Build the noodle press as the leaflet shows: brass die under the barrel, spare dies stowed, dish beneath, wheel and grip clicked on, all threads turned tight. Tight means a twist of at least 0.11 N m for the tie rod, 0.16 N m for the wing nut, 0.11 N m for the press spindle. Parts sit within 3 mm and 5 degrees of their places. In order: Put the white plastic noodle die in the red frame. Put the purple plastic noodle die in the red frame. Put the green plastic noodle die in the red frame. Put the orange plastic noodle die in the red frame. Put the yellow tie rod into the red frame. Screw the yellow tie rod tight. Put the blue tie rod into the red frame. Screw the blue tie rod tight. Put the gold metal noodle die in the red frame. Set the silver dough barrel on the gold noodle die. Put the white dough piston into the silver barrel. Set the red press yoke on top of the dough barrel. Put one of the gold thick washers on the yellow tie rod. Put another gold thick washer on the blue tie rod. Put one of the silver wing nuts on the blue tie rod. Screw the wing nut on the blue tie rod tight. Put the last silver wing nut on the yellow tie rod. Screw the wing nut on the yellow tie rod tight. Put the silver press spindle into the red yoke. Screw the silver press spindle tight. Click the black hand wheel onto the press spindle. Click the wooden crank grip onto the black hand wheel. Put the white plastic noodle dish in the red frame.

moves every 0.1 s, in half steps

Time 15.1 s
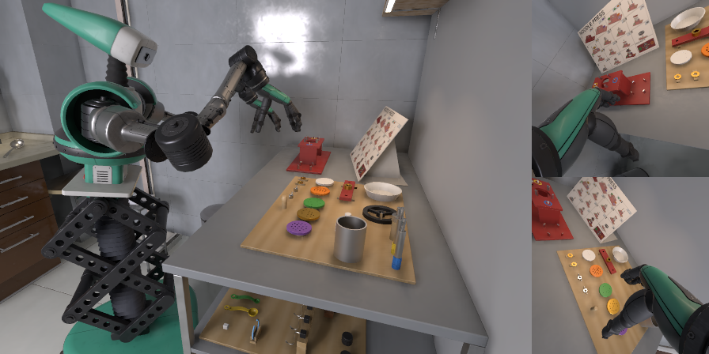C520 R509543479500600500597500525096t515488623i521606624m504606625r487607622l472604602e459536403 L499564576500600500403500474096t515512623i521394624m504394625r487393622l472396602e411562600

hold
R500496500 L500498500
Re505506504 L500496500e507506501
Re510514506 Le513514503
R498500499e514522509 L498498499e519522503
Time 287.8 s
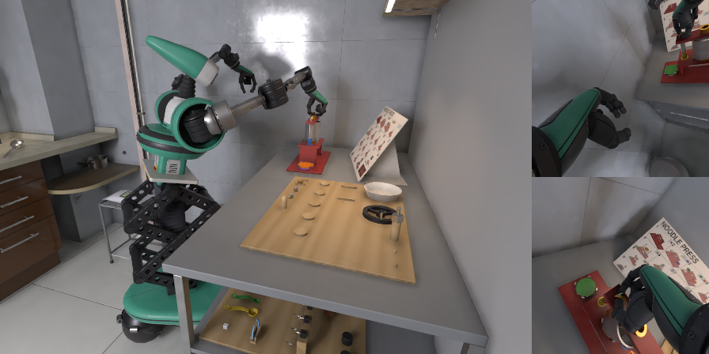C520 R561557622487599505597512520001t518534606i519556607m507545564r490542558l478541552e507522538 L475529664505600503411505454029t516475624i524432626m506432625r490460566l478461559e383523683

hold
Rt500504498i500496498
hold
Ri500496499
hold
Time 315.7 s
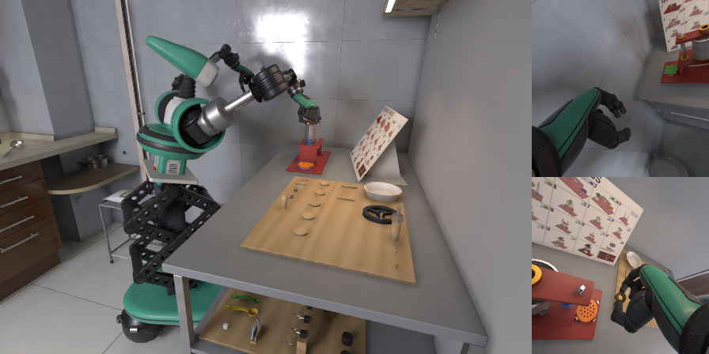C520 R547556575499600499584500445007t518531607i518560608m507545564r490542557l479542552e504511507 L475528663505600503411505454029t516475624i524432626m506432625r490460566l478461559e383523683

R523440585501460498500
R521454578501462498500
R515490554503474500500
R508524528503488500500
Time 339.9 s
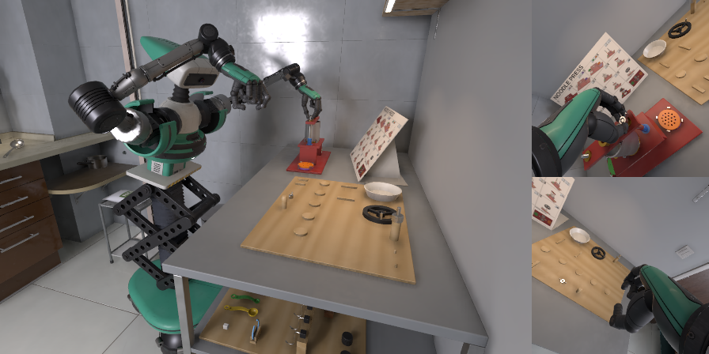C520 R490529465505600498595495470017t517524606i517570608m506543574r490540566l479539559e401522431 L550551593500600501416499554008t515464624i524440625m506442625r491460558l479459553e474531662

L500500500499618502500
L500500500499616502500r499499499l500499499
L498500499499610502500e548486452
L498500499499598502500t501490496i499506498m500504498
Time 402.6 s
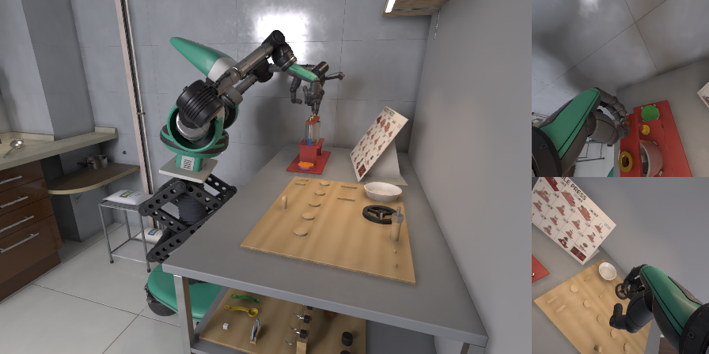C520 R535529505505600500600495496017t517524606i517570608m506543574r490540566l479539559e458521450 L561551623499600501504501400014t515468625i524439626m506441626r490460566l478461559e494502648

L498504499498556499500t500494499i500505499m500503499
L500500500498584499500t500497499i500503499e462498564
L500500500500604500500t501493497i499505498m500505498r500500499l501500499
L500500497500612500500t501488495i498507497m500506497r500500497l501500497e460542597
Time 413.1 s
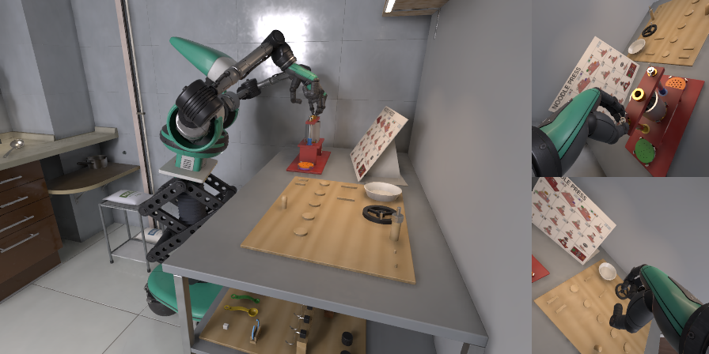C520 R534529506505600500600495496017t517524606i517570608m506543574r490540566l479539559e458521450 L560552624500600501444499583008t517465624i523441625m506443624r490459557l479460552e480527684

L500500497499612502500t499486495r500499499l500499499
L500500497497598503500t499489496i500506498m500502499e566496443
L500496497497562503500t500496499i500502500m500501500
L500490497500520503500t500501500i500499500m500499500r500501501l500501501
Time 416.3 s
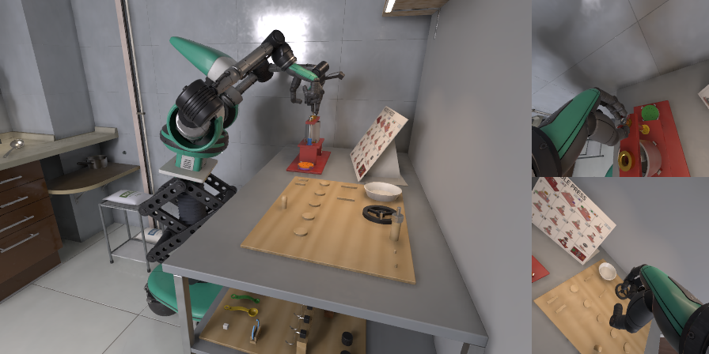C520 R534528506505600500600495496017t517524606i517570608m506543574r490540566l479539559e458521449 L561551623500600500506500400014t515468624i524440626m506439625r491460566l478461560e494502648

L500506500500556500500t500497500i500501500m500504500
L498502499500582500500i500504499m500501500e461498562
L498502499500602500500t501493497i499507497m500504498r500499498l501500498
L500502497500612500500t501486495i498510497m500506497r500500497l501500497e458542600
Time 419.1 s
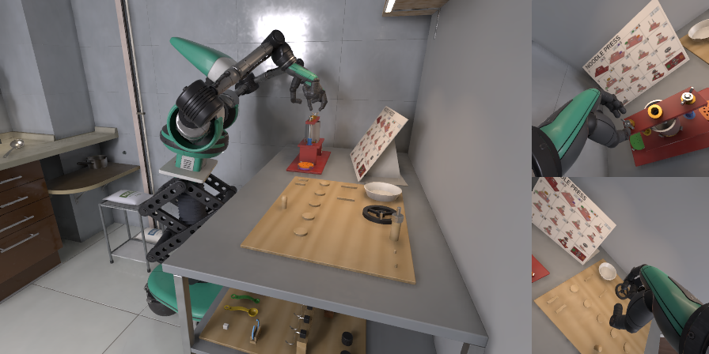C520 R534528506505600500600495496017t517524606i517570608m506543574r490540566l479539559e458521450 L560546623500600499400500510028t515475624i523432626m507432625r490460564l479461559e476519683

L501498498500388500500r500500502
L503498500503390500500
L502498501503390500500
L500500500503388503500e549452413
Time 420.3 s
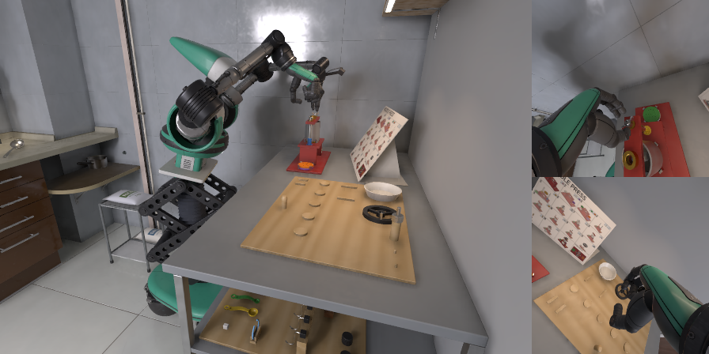C520 R534528506505600500600495496017t517524606i517570608m506543574r490540566l479539559e458521450 L561546623500600500509500400028t515475624i523432626m507432625r490460566l479461559e494502647

L500518500499500502500t500497500i500504500m500503500e500500500
L501534498t500491500i500509500m500508500
L500530500498512499500t500497500i500502500m500501500
L499516502500528500500t500492498i500504499m500503499r500500499l500500499
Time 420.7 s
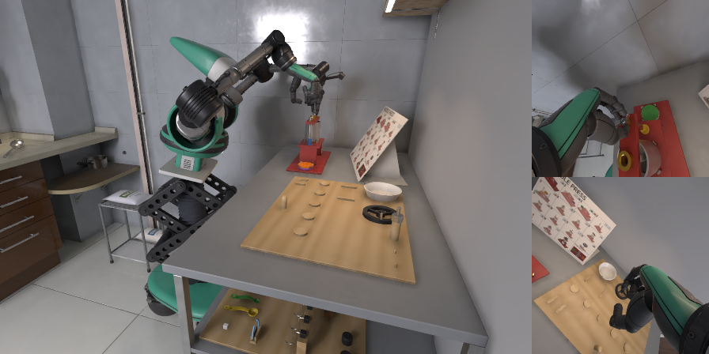C520 R535529505505600500600495496017t517524606i517570608m506543574r490540566l479539559e458521450 L561551623500600500506500400017t515469625i523438626m507437625r490460566l479461559e494502649

L499504502500556500500t500497500i500506500m500504500r500499500l500500501
L500500500500582500500t500497500i500505500e463496560
L498500499498602499500t500503501i500500499m500504501r500500501e456514583
L498500499498612499500t500496499i500504498m500501499l500500499e459542599
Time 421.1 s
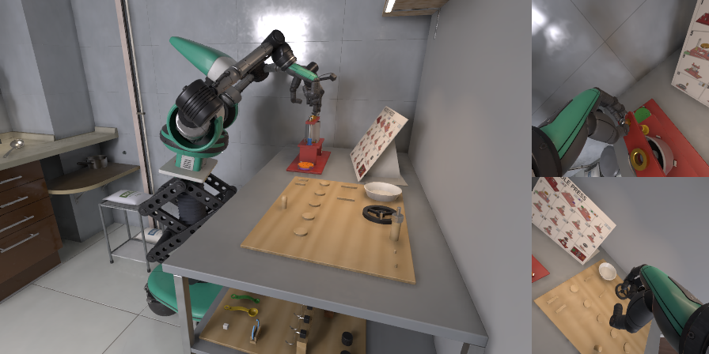C520 R534528506505600500600495496017t517524606i517570608m506543574r490540566l479539559e458521450 L561552623499600500455499411013t515467625i524439626m507440626r490459566l478461560e488503660

L498500499500616500500t501490497i499508498m499504498r500500497l501500498e462568604
L501498498500616500500t501484494i498511497m499506496l501500497
L498498499500616500500t502484495i498510497r500500497
L498498499498618499500t502484495i499510497m500505498r500500497l501500497e454558564
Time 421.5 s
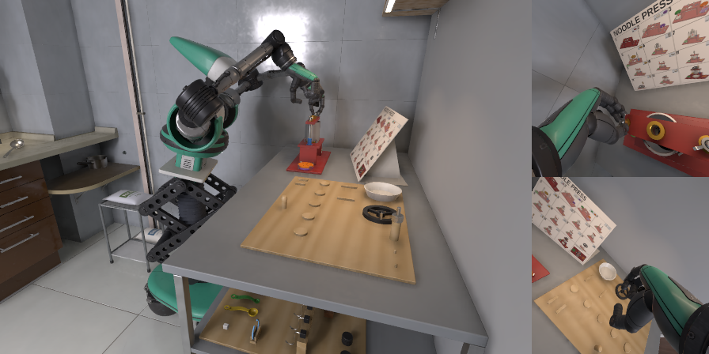C520 R534529506505600500600495496017t517524606i517570608m506543574r490540566l479539559e458521449 L561552623499600500404499473009t515466624i523441625m506443624r490460563l479461557e480516679

L500500500498618499500r500500497
L500500500498618499500r500500497l501499498
L500500500498618499500r500500497l500500498
L500500500498618499500e519518495
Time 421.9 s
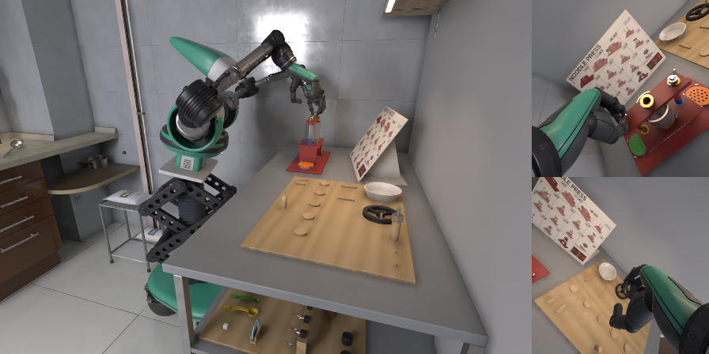C520 R534528506505600500600495496017t517524606i517570608m506543574r490540566l479539559e458521450 L560552623499600500416499554008t514466624i524442626m506443624r490460560l479461554e476526686

L500500500500618500500t503484494r500499497l500500498
L501500498500616500500
L500500497500610500500
L500500497500598500500t501488496i498507498m500502499l500499499
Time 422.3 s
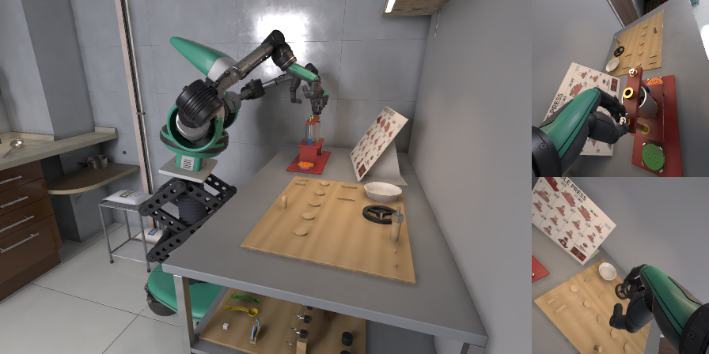C520 R534529506505600500600495496017t517524606i517570608m506543574r490540566l479539559e458521450 L561552624500600500480500598007t516465624i524442626m506444624r490459557l479461552e486528680

L498496496499562502500t500496499i499502499m500501500l500499500e543490458
L498492496500520503500t499501500i500499500m500499500r500500501l500500501
L497482497502474501500t499501500m500498500l500501501
L497476500502440501500t499501500i500498500m500497500
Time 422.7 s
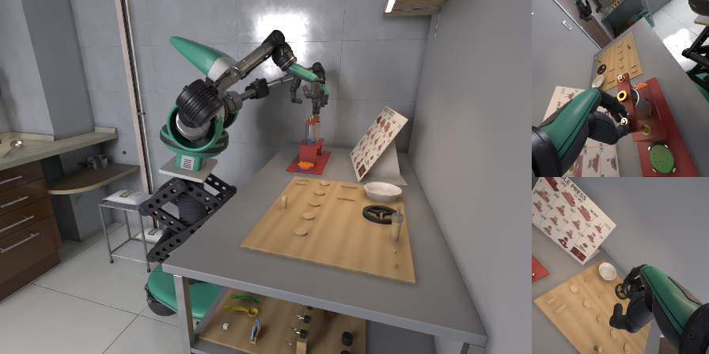C520 R535529506505600500600495496017t517524606i517570608m506543574r490540566l479539559e458521450 L561551623500600499499501600011t515468624i524441626m506443624r491459558l479460553e490526676

L497474500502412501500t500501500i500497500m500497500
L498480499502398501500t500506500i500492500m500492501r500500502l500500502
L498488499500392500500t500507500i500492500m500492501e443486533
L498496499500390500500m500493501r499499504l500499504e452480523
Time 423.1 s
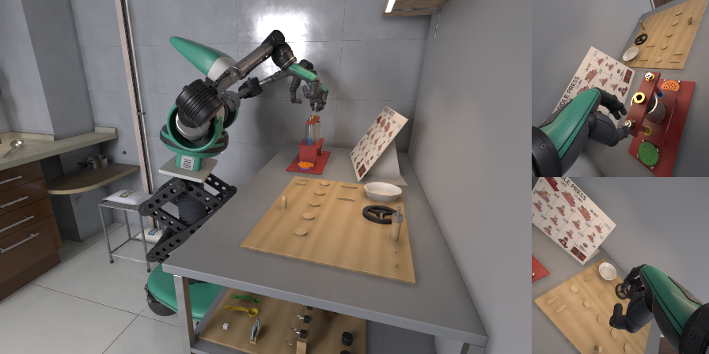C520 R534529506505600500600495496017t517524606i517570608m506543574r490540566l479539559e458521449 L561547623499600500436500577023t515472624i524434626m506435625r491459560l478461554e479525683

L498500499500390500500r499500504l500500503
L501498498500390500500l500500503
L500500500501388498500r500500502e504458477
L500500500501388498500r500500502l501500502e522458464
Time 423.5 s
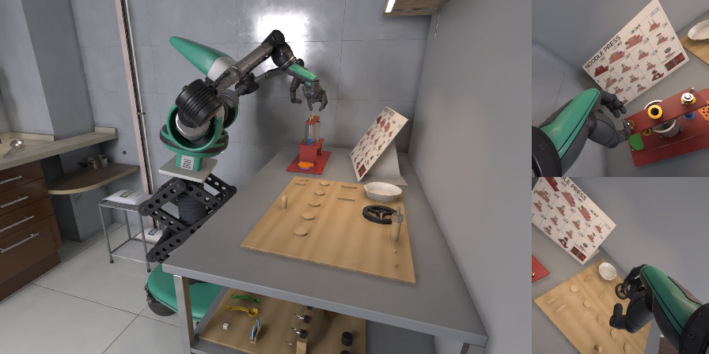C520 R534529506505600500600495496017t517524606i517570608m506543574r490540566l479539559e458521449 L561547623499600499400499510028t515475624i524432626m506432625r490459564l478461558e476519683

L500500500503388500500
L503498500502390501500
L502500501502388501500r500501501
L500502500502388501500e548450412
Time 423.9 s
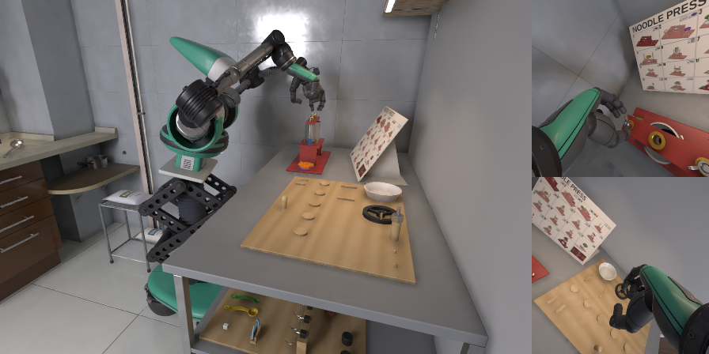C520 R534529506505600500600495496017t517524606i517570608m506543574r490540566l479539559e458521450 L561546623501600498423499436028t515475624i524432626m506432625r490459565l479461559e484510671

L500500500503388503500
L499498502503390503500e547472406
L497500500502402504500e539482416
L498500499500418503500e522476421
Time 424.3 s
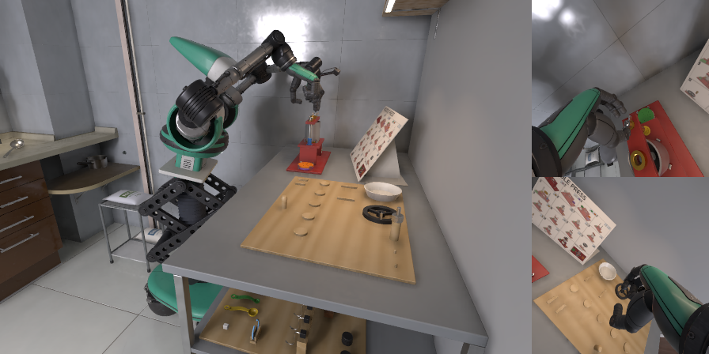C520 R534529505505600500600495496017t517524606i517570608m506543574r490540566l479539559e458521450 L561547623500600499488499401028t515475624i524432626m506432625r490460566l479461559e493504654

L498498499502452501500
L497498500502482501500
hold
L499500502
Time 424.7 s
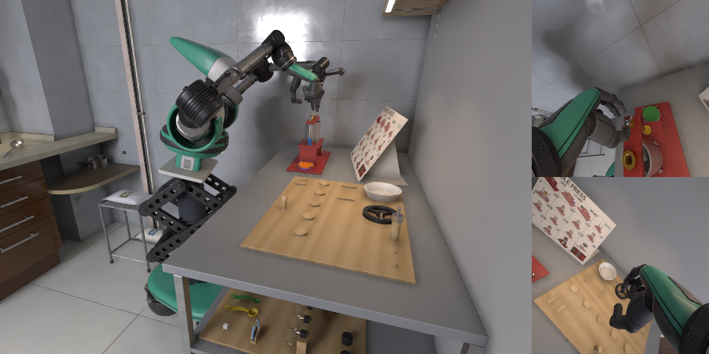C520 R534529505505600500600495496017t517524606i517570608m506543574r490540566l479539559e458521450 L561547623500600500509500400028t515475624i524432626m506432625r490460566l479461559e494502647

L500502500500500500500t500498500i500504500m500502500
L500518500t500492500i500509500m500508500
L500532500500502500500t500493500i500507500m500506500e500504506
L500528500500512500500t500495499i499503499m500502499r500500499l500500499
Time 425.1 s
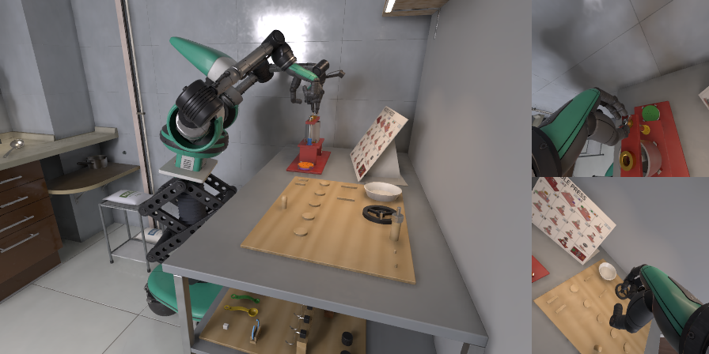C520 R534529505505600500600495496017t517524606i517570608m506543574r490540566l479539559e458521450 L561550623500600500509500400016t515469624i524439626m506438625r490460566l479461559e495503648

L500514500500528500500t500500501i499503500m500502500r501500500l500501500
L499504502500556500500t500497500i500504500m500504500r500500501
L499500502500582500500i500499500r500500501l500500501e461496562
L498500499500602500500i500503499m500500499e456514583
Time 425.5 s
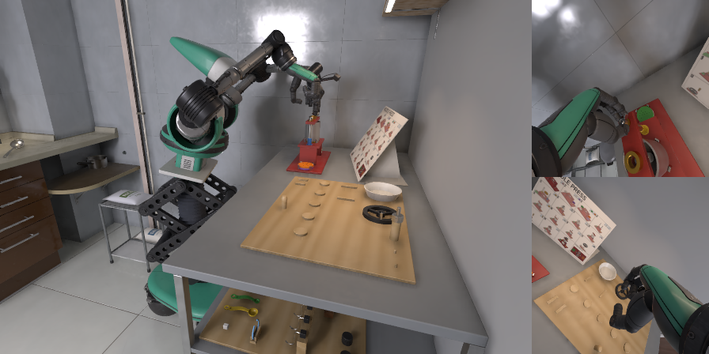C520 R534529506505600500600495496017t517524606i517570608m506543574r490540566l479539559e458521450 L561552623499600500473500404012t515467625i524440626m506441625r490460566l478461560e490502656

L498500499500612500500t501491498i499506498m500502499r500500498l500499499e458542600
L498500499498616499500t501486495i498511497m500505498r500500497l501500497e461568606
L500500500498618499500t501484494i498511496m500507497r500500497l501499497
L500500500500618500500t501484494i498511496m500507497r500500497l501499497
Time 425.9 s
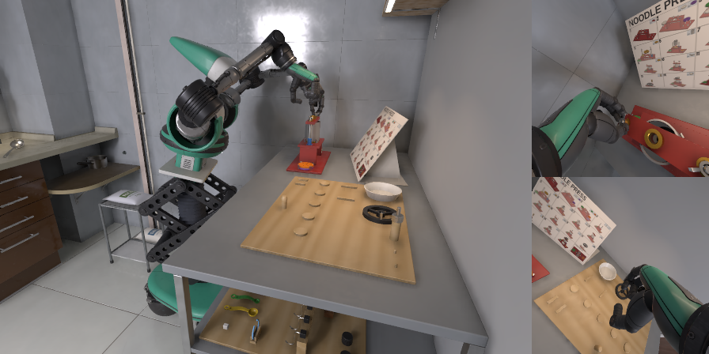C520 R534529506505600500600495496017t517524606i517570608m506543574r490540566l479539559e458521449 L561552623499600500411499454009t515466624i523441625m506442624r490460564l479461557e482513676

L500498500501616498500t502485495i499509497m500505498r500500497
L500500500500616500500t502483494r500500497l500500498e467552545
L500500500500618500500m499505498r500500497l500500498
L500500500499618502500l500500498
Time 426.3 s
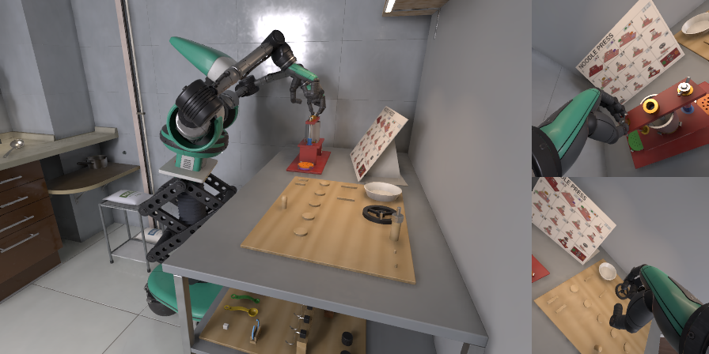C520 R534529506505600500600495496017t517524606i517570608m506543574r490540566l479539559e458521449 L560552623500600501406499535008t515465624i524442625m506442624r490460560l479460554e476524685

L502500501497618500500r500499497l500499498e519518495
L503500500497618500500
L501500498499616502500i498509497l500499498
L500500497499610502500t500485495r500499499
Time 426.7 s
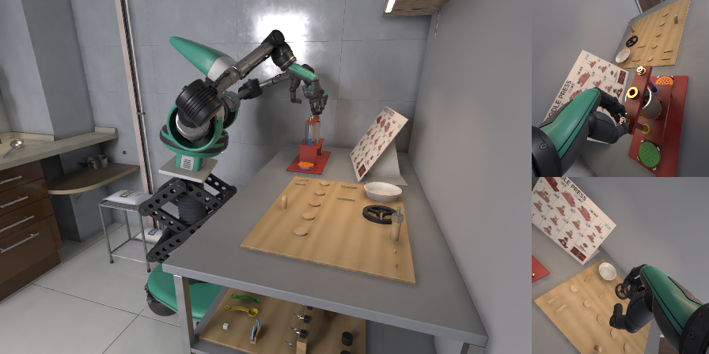C520 R534528506505600500600495496017t517524606i517570608m506543574r490540566l479539559e458521449 L560552624501600501463500593007t516464624i524442625m505444624r490459557l478459552e482527682

L500498497499598502500t500488497i499507498m500503499
L500496497500562503500t500496499i500503499m500501500l500500501e544492456
L500492497500520503500t500501500i500500499m500499500r500501501
L498482496500474503500t500501500i500499500
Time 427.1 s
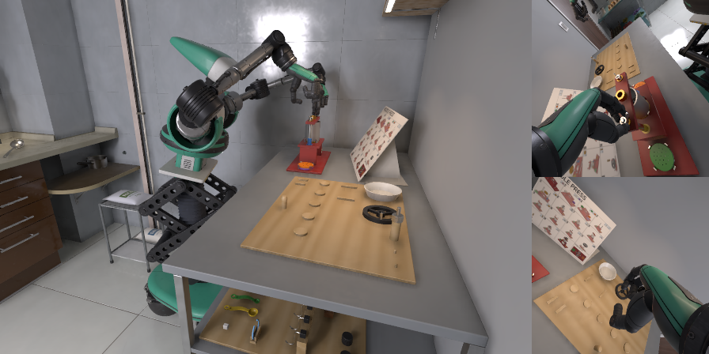C520 R535529506505600500600495496017t517524606i517570608m506543574r490540566l479539559e458521450 L561552624501600500507500600009t517466624i524441625m506443624r490459557l478459552e491527675

L497474497500438503500t500501499i500498500m500498500
L497474500500412500500t500501499i500497500m500497500e447490542
L499480502500398500500t499506500i500493500m500492501r500500502l500500502e440488541
L498488499498392499500t499507501i500493500m500491501r500500504l500500503e442488535
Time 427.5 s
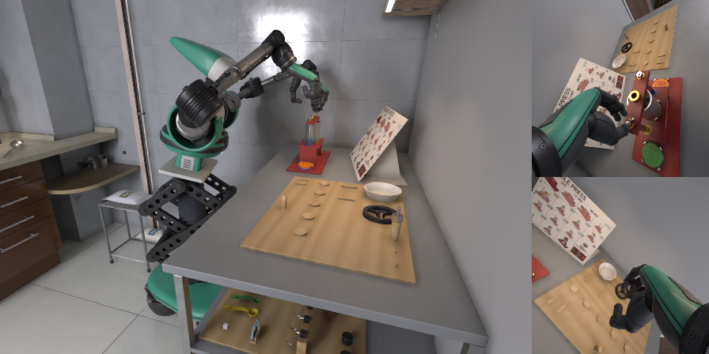C520 R534529506505600500600495496017t517524606i517570608m506543574r490540566l479539559e458521450 L561547623500600501453499588016t516469624i524437625m506439624r490460558l478459553e482525682

L500496497498390499500m501493501r500501504l501502504e459486521
L500498497498390499500t499503500r500502503l500501503
L501500498500390500500r500500502
L500500500500388500500t500501500r500500502l500500502e504456477
